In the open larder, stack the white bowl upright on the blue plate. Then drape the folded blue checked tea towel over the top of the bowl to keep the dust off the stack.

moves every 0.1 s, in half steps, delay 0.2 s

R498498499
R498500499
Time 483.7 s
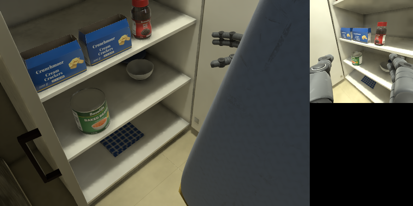C544 R553633452403517516517506598152t500408677i515590678m485590678e694610345

R498508499e500510503
R498520499e502522501
R498530499e502534501
R498538499e502540501
R498548499e499544502
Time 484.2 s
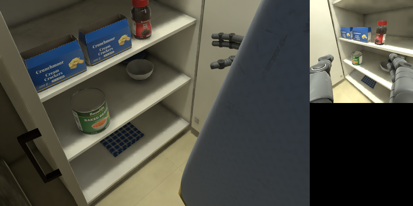C544 R552635452403517516517506598152t500408677i515590678m485590678e694612345

R498552499e497544500
R498546499e499542502
R500542497e502542501
R500542497e502544501
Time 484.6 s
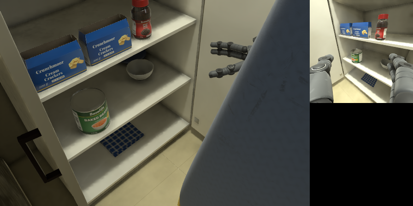C544 R552646452403517516517506598152t500408677i515590678m485590678e694623345

R498542499e502544501
R498542499e500544503
R498542499e500544503
R500540500e502544501
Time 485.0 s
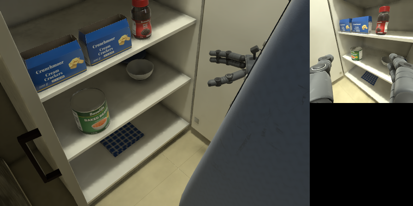C544 R552656452403517516517506598152t500408677i515590678m485590678e694632345

R500540500e500544503
R498542499e499544502
R498540499e500542500
R498540499e502540501
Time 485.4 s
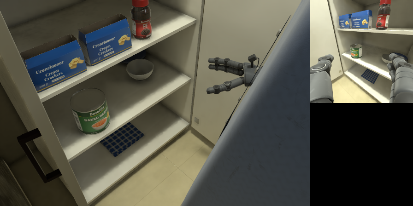C544 R553665452403517516517506598152t500408677i515590678m485590678e694642345

R500540497e502540501
R500540497e502542501
R498542499e499544502
R500540500e499544502
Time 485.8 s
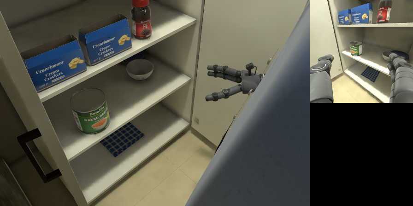C544 R553674452403517516517506598152t500408677i515590678m485590678e694650344

R500538500e500542503
R498540499e502542501
R498536499e500542503
R498526499e503540502
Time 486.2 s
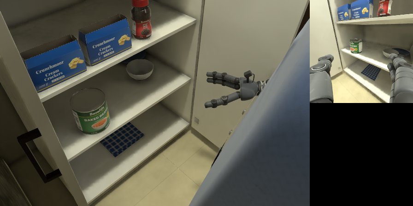C544 R553682452403517516517506598152t500408677i515590678m485590678e694659345

R498516499e503526502
hold
hold
hold
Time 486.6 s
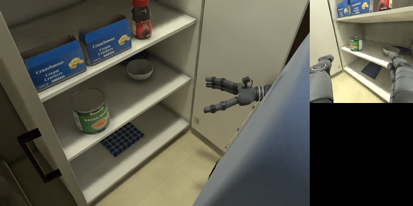C544 R552688452403517516517506598152t500408677i515590678m485590678e694665345

hold
hold
R491502496502508494500t500505500i500495500m500495500
R480508490503516490500t500512500i500488500m500488500
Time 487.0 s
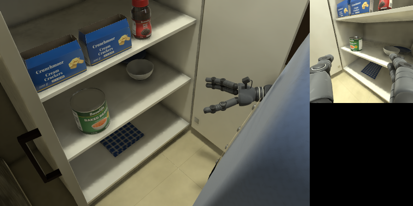C544 R552688452403517516517506598152t500408677i515590678m485590678e694665345

R468514487505524486500t500511500i500489500m500489500
R462516485506530482500t500510499i500490499m500490499
R460518484505534479500t500507499i500490499m500490499
R460518484505534479500t500506500i500489500m500489500
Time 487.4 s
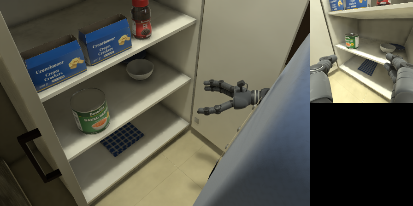C544 R547691451408525531532501595134t500421677i515577678m485577678e688670334

R454518489506534477500t500506500i500488500m500488500
R446520496506532477500t500507500i500488500m500488500
R431524517506528475500t500508500i500488500m500488500
R418524539504522474500t500508500i500488500m500488500
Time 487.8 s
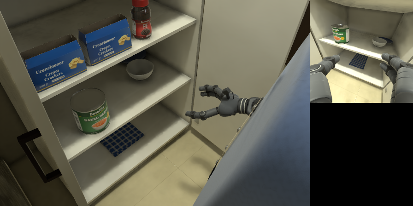C544 R538695449423536552553491584111t500429677i515563678m485563678e670680317

R412524558501514474500t500508500i500488500m500488500
R413520566500508476500t500509500i500488500m500488500
R416518573501504478500t500509500i500488500m500488500
R416514575501504481500t500510500i500488500m500488500
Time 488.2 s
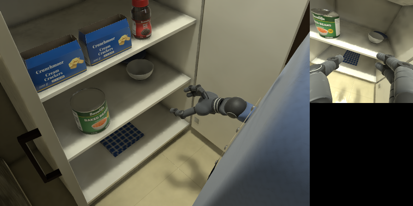C544 R521701460436547561559479578087t500439677i515549678m485549678e643694322

R420514578503504482500t500509500i500488500m500488500
R422512577503504485500t500511500i500495500m500495500
R427510581501502488500t500512500i500495500m500495500
R431508586t500512500
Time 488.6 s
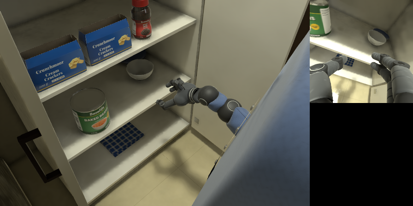C544 R505705477444553563558471576062t500451677i515536678m485536678e621702338

R433508587499500494500t500501500i500499500m500499500
R433510587t500507499i500492499m500492499
R434508588500500497500t500504500i500499500m500499500e435496594
R434508588498500499500t500505500e436492592
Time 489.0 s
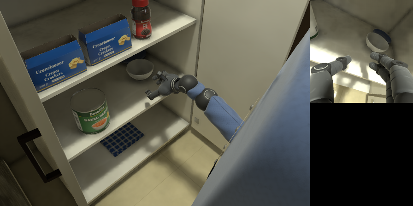C544 R490708495446556563556469577051t500460677i515533678m485533678e605704357

R437506585497500498500t500503500e437488588
R441508576i500502500m500502500
R454504561500500497500t500501500
R470502542
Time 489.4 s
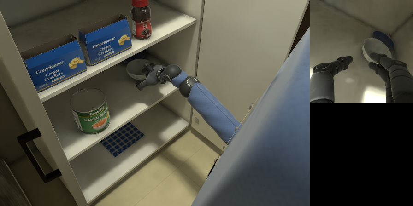C544 R477710513447558561556469577045t500465676i515532678m485532678e592702375

R488498521
R497498505
hold
hold
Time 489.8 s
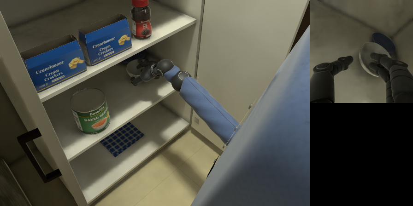C544 R473711519447559561555469577045t500465676i515533678m485533678e588701380

R501496498
hold
R501494498
R501494498
R501494498
hold
R500496497
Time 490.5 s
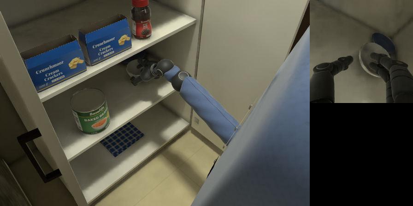C544 R473710519447559562556469577045t500465676i515533678m485533678e588701380

hold
R496502502
R485514514500498500500
R476524523
R471530526
R473532525t500505500i500495500m500495500
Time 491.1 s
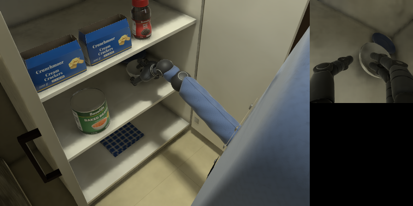C544 R471713521447559561555469578045t500465676i515533678m485533678e586700382

R474526523
R481518516t500505500
hold
Rt500511497i500492498m500492498
